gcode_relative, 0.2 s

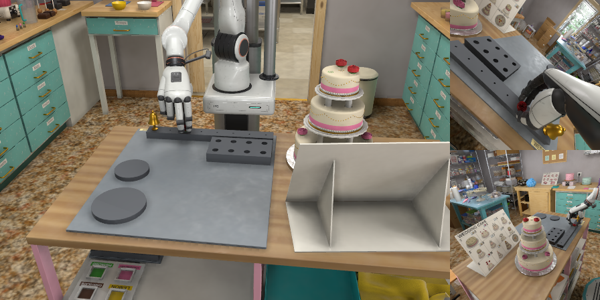R 496 -116 57, -1 0 -100, 99 17 -1, 26, tips 22 43 177, 34 89 179, 9 90 178, -14 57 94, -30 56 85. Base. Camera 1763 181 694, -86 -11 -50, -12 99 -2

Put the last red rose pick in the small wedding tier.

G91 G1 X0.0 Y0.0 Z0.0 A0.0 B0.0 C0.0 S8.8
M100 (thumb) -0.1 3.7 -1.1
M100 (index) 0.2 -1.9 -0.8
M100 (middle) 0.4 -2.7 -1.0
M100 (ring) 0.0 -0.1 -3.7
M100 (little) 0.7 0.0 -3.0
